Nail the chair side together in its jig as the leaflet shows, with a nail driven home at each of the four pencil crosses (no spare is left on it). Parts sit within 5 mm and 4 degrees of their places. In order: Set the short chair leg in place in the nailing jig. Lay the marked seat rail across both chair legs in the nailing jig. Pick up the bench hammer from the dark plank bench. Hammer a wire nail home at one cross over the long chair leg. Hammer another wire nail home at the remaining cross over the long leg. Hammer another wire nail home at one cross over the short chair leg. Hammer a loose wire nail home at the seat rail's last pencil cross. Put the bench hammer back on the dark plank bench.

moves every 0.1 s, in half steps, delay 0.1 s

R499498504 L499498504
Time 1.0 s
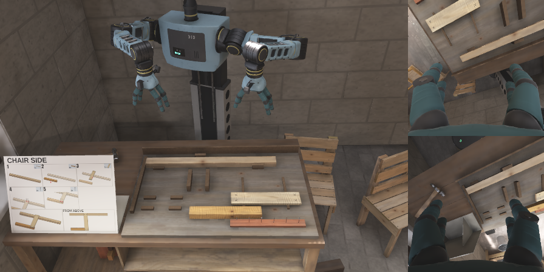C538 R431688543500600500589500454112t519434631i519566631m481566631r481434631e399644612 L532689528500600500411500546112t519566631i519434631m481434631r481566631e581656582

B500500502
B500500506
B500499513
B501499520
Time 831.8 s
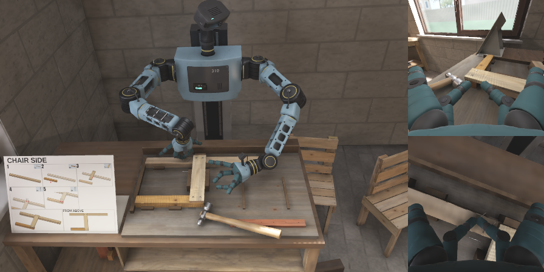C538 R456757543487591539595500531112t518409616i519592615m481507630r481494630e405700572 L493748489406506465465500594112t519591616i519409617m481483632r481517631e579704564

Rm500498500r500501499
Rm500498500r500501500
R499500502500498500500m500497500r500501500
R499502502500496500500r500501500
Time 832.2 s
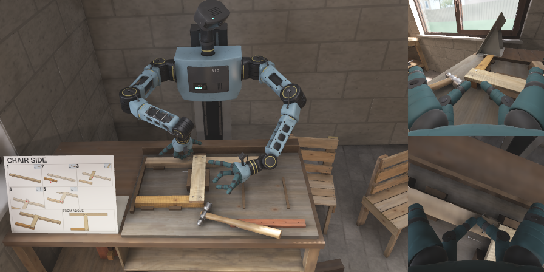C538 R456757543487591539595500531112t518409616i519592615m481507630r481493630e405700572 L493748489406506465465500594112t519591616i519409617m481483632r481517631e579704564

R499502502500492500500m500497499r500501500
R497502503500488500500
R496502502500486500500m500497498
R496502502500484500500m500498499r500502499e510490495
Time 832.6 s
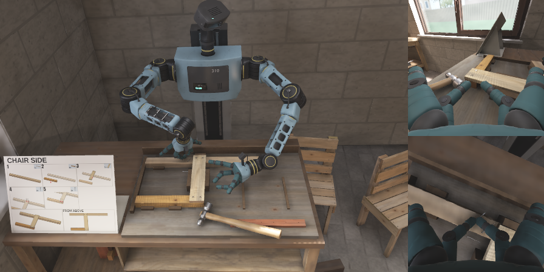C538 R456757543485591538593500536112t518409616i519592615m481506630r481493631e405700572 L493748489406506465465500594112t519591616i519409617m481483632r481517631e579704564

R497502500500482500500m500499499r500503498
R499502502500482500500m500500499e511482496 Le494498498
R499502502500484500500r500502499
R499500502500484500500m500499500r500501500
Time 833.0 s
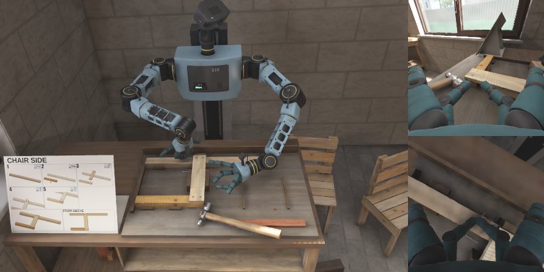C538 R455757543482591536589500545112t518409616i519592615m481507630r481493630e406698571 L493748489406506465465500594112t519591616i519409617m481483632r481517631e579703564

R499500502500484500500
R499500502500482500500r500501501
R497500503502482501500m500499500r500502501
R497502503500482500500e508496497
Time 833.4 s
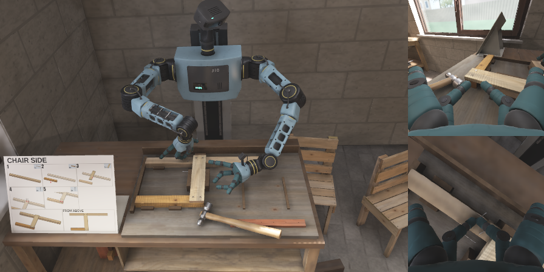C538 R455757543478591534584500555112t518409616i519592615m481507630r481493630e407697571 L493748489406506465465500594112t519591616i519409617m481483632r481517631e579703564

R497502500500484500500r500503500
R499502502500484500500r500503499
R499502502500484500500r500502498
R499502502500482500500r500502497
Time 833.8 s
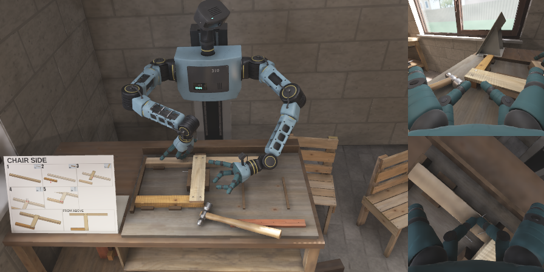C538 R455757543474591532578500563112t518409616i519592615m481508631r481494631e408696571 L493748489406506465465500594112t519591616i519409617m481483632r481517631e579703564

R497502503500482500500r500501498
R496502502500484500500m500498499r500501499e503492500
R496500502500488500500m500497499r500501500
R496500502500492500500r500501500
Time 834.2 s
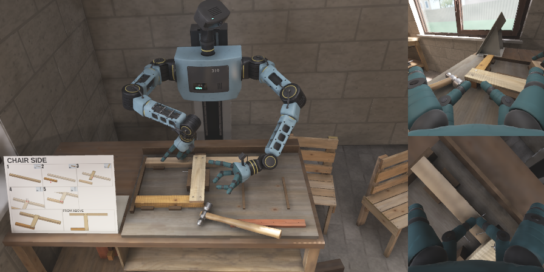C538 R455757543472591529572500570112t518409616i519592615m481507630r481493630e408696571 L493748489406506465465500594112t519591616i519409617m481483632r481517631e579703564

hold
Rm500498500r500501500
Rm500499500
hold
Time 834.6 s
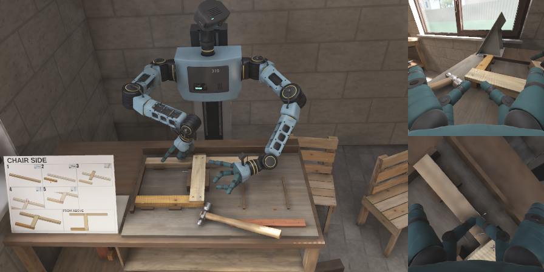C538 R454757543471591528569500572112t518409616i519592615m481506630r481493630e408695571 L493748489406506465465500594112t519591616i519409617m481483632r481517631e579703564

hold
hold
hold
hold
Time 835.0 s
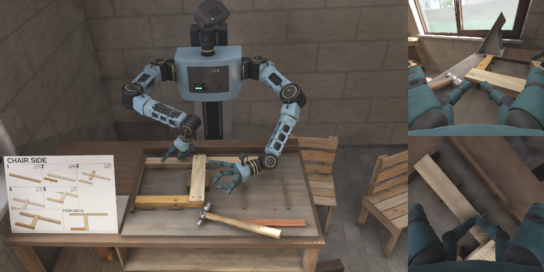C538 R454757543471591528569500572112t518409616i519592615m481507630r481493630e408695571 L493748489406506465465500594112t519591616i519409617m481483632r481517631e579703564

Rm500499499
hold
R500502503
R500500503500504500500m500499500
R500500503500510500500r500502500
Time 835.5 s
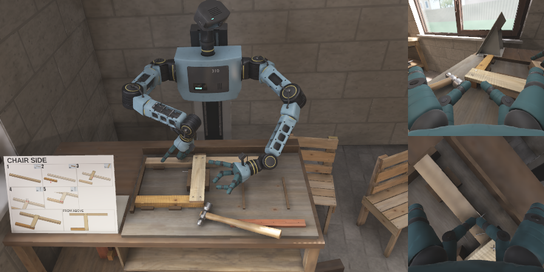C538 R454757543471591528569500572112t518409616i519592615m481507630r481493630e408695571 L493748489406506465465500594112t519591616i519409617m481483632r481517631e579703564

R502502504500516500500m500499500r500503500e504496498
R500500506500518500500r500504500
R500500506500518500500r500504499
R499498504500516500500r500504499
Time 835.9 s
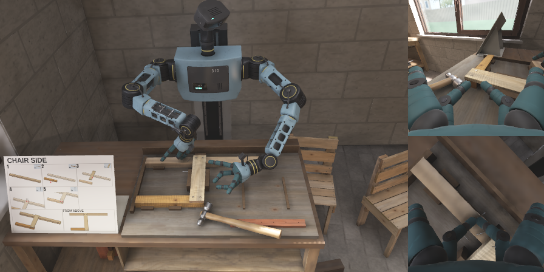C538 R455757543473591530575500566112t518409616i519592615m481507630r481494631e408694571 L493748489406506465465500594112t519591616i519409617m481483632r481517631e579703564

R500494503500512500500r500504498
R499490502500512500500r500502499
R498490499500518500500r500500499
R498494496500526500500
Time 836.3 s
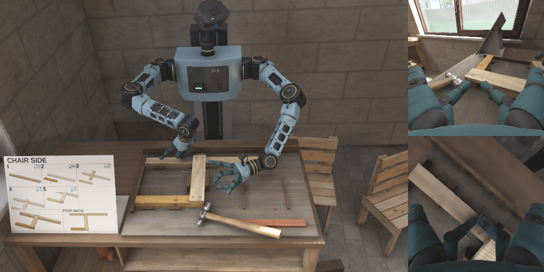C538 R455756543476591533581500559112t518409616i519592615m481508631r481494630e407694571 L493748489406506465465500594112t519591616i519409617m481483632r481517631e579703564

R500496494500532500500
R499496492500536500500
R498496493500538500500
R497496492500538500500r500501500
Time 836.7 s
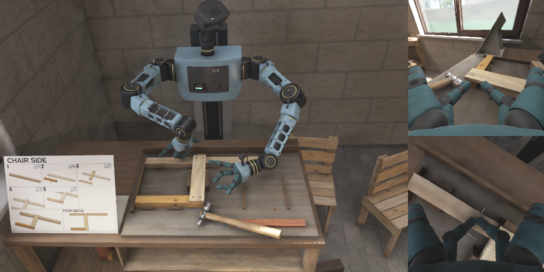C538 R455755542483591537591500542112t518409616i519592615m481508631r481493630e406695571 L493748489406506465465500594112t519591616i519409617m481483632r481517631e579703564

R497498492500538500500
R498498493500538500500
R498500496500538500500
R500502497500538500500e492500503
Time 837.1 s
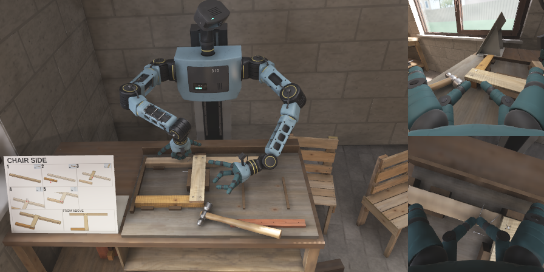C538 R455755540491591540598500522112t518409616i519592615m481507631r481493631e405696572 L493748489406506465465500594112t519591616i519409617m481483632r481517631e579703564

R500504497500538500500
R500504497498534499500
R500506500498522499500
R499506502500512500500
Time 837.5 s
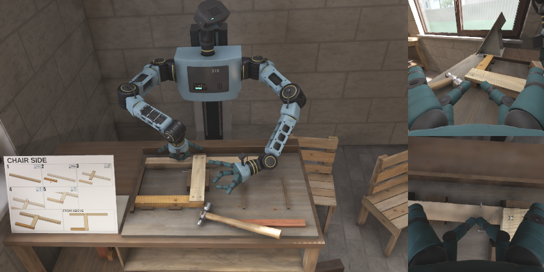C538 R455756539501591541600500497112t518409616i519592615m481507631r481493631e402696573 L493748489406506465465500594112t519591616i519409617m481483632r481517631e579703564

R499506502500504500500
R499506502
hold
hold
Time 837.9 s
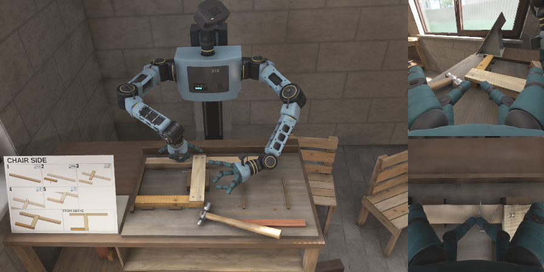C538 R455757539502591541600500494112t518409616i519592615m481507631r481493631e402697573 L493748489406506465465500594112t519591616i519409617m481483632r481517631e579703564

Rm500498499r500501499
R500502506m500497499r500502499
Rm500496498r500503498
R500500506m500496498
R499500507
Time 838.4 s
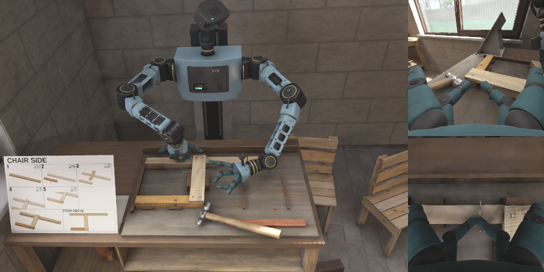C538 R455757539502591541600500494112t518409616i519592615m481506630r481493630e402697573 L493748489406506465465500594112t519591616i519409617m481483632r481517631e579703564

R499500507m500499500r500501500
hold
R500500506m500500501
R500500506r500501500
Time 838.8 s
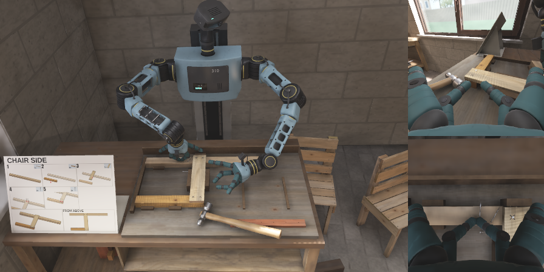C538 R455757540502591541600500494112t518409616i519592615m481507630r481493630e401697573 L493748489406506465465500594112t519591616i519409617m481483632r481517631e579703564

R500500506
R500500506m500500499
R500500506
Rm500499499
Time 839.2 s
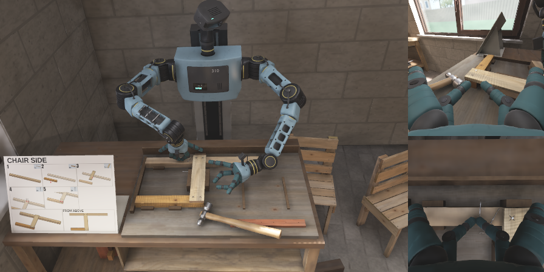C538 R455757540502591540600500494112t518409616i519592615m481506630r481492630e401697574 L493748489406506465465500594112t519591616i519409617m481483632r481517631e579703564

Rm500499500r500502500
Rr500503499
hold
Rr500504499
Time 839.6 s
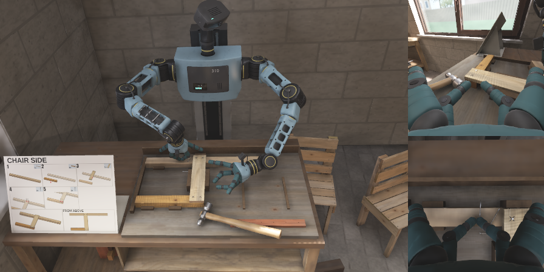C538 R455757541502591541600500494112t518409616i519592615m481507630r481493630e401697574 L493748489406506465465500594112t519591616i519409617m481483632r481517631e579703564

Rr500501500
hold
R499500502
R500496500
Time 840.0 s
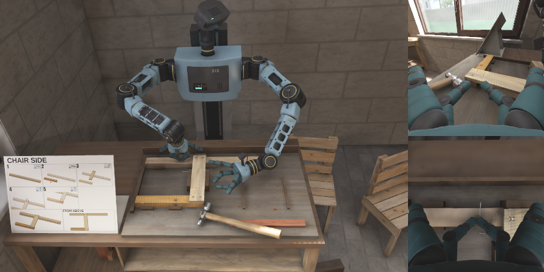C538 R455757541502591541600500494112t518409616i519592615m481507630r481494630e401697574 L493748489406506465465500594112t519591616i519409617m481483632r481517631e579703564

R500492500
R500488503
R500486506r500500499
R503490515497502500500
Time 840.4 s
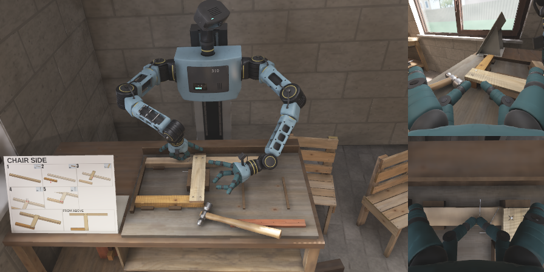C538 R455756541502591541600500494112t518409616i519592615m481508631r481493631e401696574 L493748489406506465465500594112t519591616i519409617m481483632r481517631e579703564

R506494524497504500500
R509498529496506499500
R508500531496506499500r500501500
R508500531497506500500
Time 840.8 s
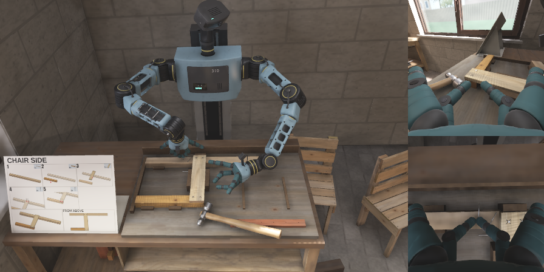C538 R456755544503592539600500492112t518409616i519592615m481507630r481492630e399696575 L493748489406506465465500594112t519591616i519409617m481483632r481517631e579703564

R508500531497504500500
R509500526497504500500
R506500521497504500500e493492505
R504500514
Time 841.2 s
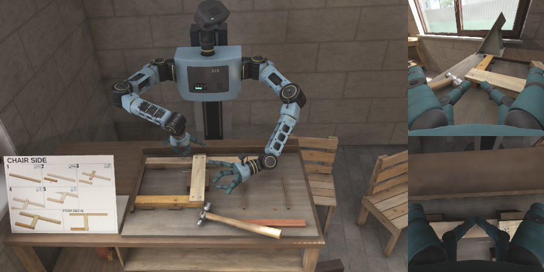C538 R458755549504593536599500488112t518409616i519592615m481507630r481492630e396695577 L493748489406506465465500594112t519591616i519409617m481483632r481517631e579703564

hold
hold
hold
Rm500507501r500494501
hold
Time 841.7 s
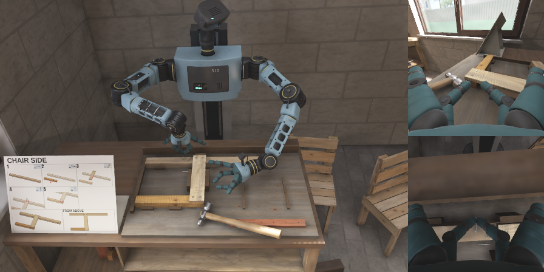C538 R458755550505593536599500487112t518409616i519592615m481507631r481492630e396695577 L493748489406506465465500594112t519591616i519409617m481483632r481517631e579703564

hold
Rr500497500
hold
hold
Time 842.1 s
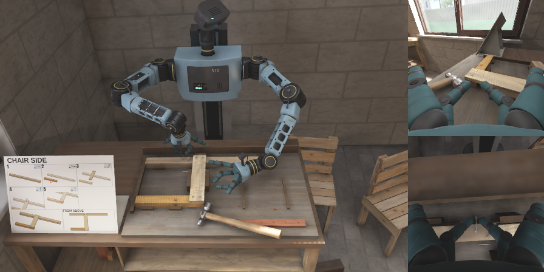C538 R458755550505593536599500488112t518409616i519592615m481514632r481486631e396695577 L493748489406506465465500594112t519591616i519409617m481483632r481517631e579703564

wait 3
R500502500
R500506500
R500512500
R500514500
R499512502
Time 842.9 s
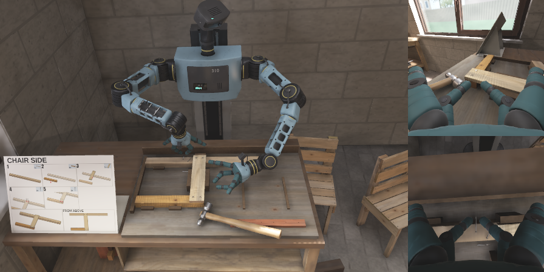C538 R458756550504593536599500488112t518409616i519592615m481514632r481486631e396695577 L493748489406506465465500594112t519591616i519409617m481483632r481517631e579703564

R499510502
R500508503
R500506503
R500504503
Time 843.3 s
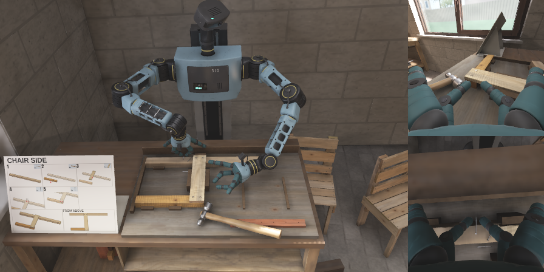C538 R458758550505593536599500487112t518409616i519592615m481514632r481486631e396696577 L493748489406506465465500594112t519591616i519409617m481483632r481517631e579703564

R499502502
R499502502
hold
hold
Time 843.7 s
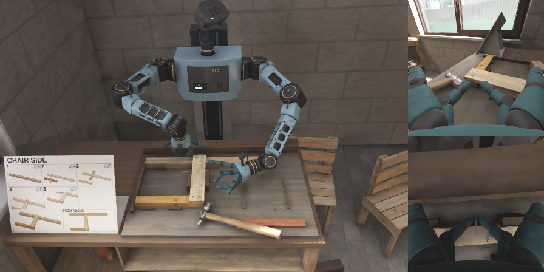C538 R458759550505593536599500488112t518409616i519592615m481514632r481486631e396697576 L493748489406506465465500594112t519591616i519409617m481483632r481517631e579703564

hold
Rm500494500r500506500
hold
Rr500505500
hold
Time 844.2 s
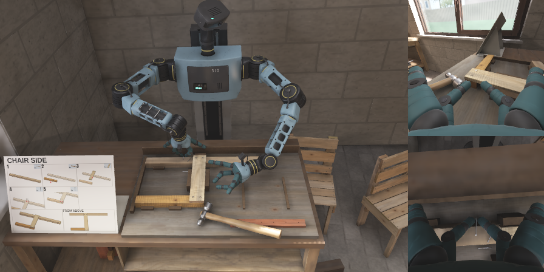C538 R458759550505593536599500488112t518409616i519592615m481510632r481491631e396697577 L493748489406506465465500594112t519591616i519409617m481483632r481517631e579703564

hold
hold
hold
hold
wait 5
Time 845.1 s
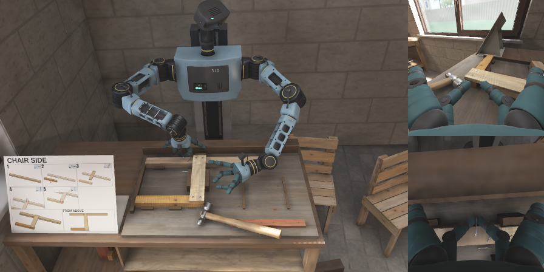C538 R458759550505593536599500488112t518409616i519592615m481509632r481491631e396697577 L493748489406506465465500594112t519591616i519409617m481483632r481517631e579703564

hold
hold
hold
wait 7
R500496503
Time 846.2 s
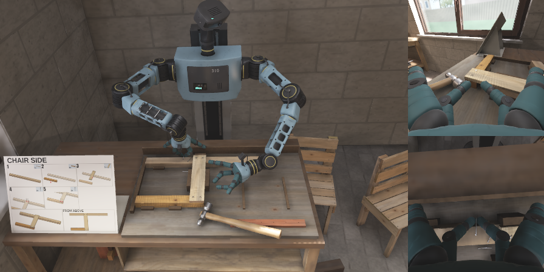C538 R458759550505593536599500488112t518409616i519592615m481509632r481491631e396697577 L493748489406506465465500594112t519591616i519409617m481483632r481517631e579703564

hold
R499494502
R500494500
R500494500
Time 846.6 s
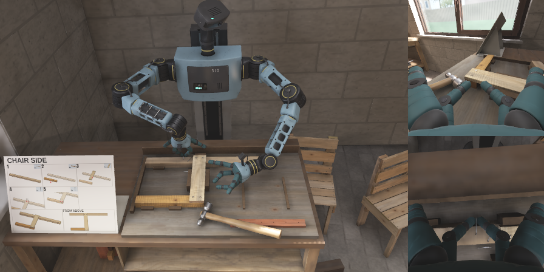C538 R458758549505593536599500487112t518409616i519592615m481509632r481491631e396696577 L493748489406506465465500594112t519591616i519409617m481483632r481517631e579703564

R500494500
R500494500
R498494499
R498494499
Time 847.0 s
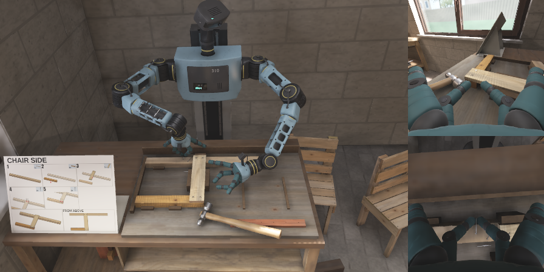C538 R458758549505593536599500487112t518409616i519592615m481509632r481491631e396696576 L493748489406506465465500594112t519591616i519409617m481483632r481517631e579703564

R500494497
R500494494
R500494494
R498496493
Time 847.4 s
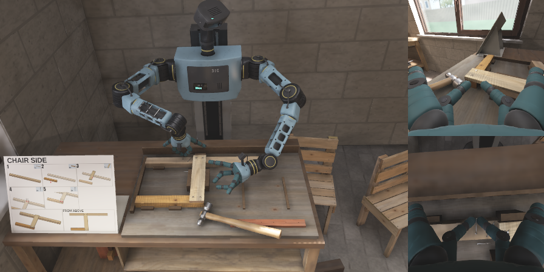C538 R458756548505593536599500487112t518409616i519592615m481509632r481491631e397696576 L493748489406506465465500594112t519591616i519409617m481483632r481517631e579703564

R499496492
R499496492
R499498492
R500498494
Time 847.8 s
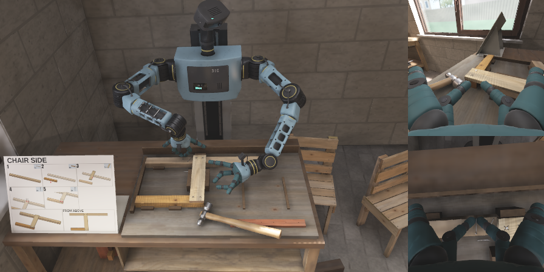C538 R458756546505593536599500487112t518409616i519592615m481509632r481491631e398696576 L493748489406506465465500594112t519591616i519409617m481483632r481517631e579703564

R500498497
hold
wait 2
Rm500498499r500502499
hold
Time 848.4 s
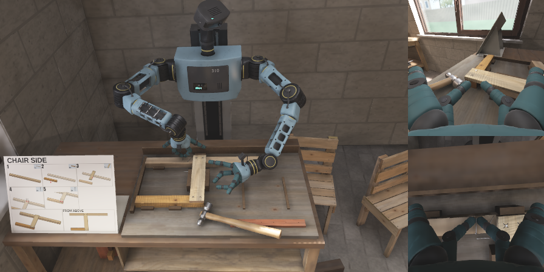C538 R458756545504593536599500488112t518409616i519592615m481509632r481491631e398696575 L493748489406506465465500594112t519591616i519409617m481483632r481517631e579703564

hold
Rm500496497r500503498
Rr500505497
Rm500495497r500506497
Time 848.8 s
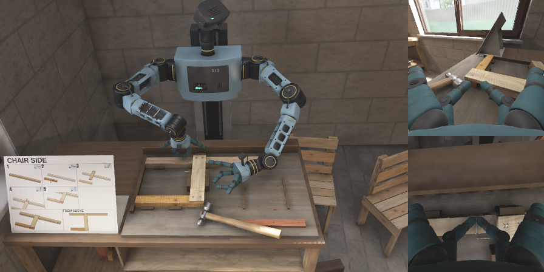C538 R458756545505593536599500488112t518409616i519592615m481507631r481492631e398696575 L493748489406506465465500594112t519591616i519409617m481483632r481517631e579703564

Rm500494497r500507497
hold
Rm500498500r500501500
Rm500499500r500500501
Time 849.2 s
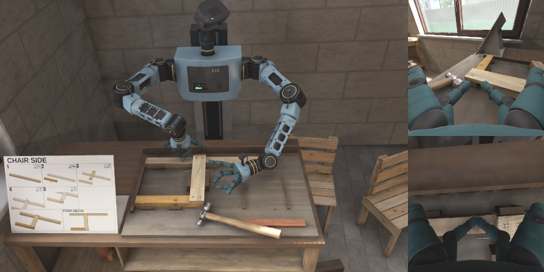C538 R458756545505593536599500488112t518409616i519592615m481507630r481493630e398696575 L493748489406506465465500594112t519591616i519409617m481483632r481517631e579703564

Rm500499500
Rm500499500
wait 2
R497496500503500500500r500501499
R495494496506500500500
R495494488507502498500
R493494481507502498500
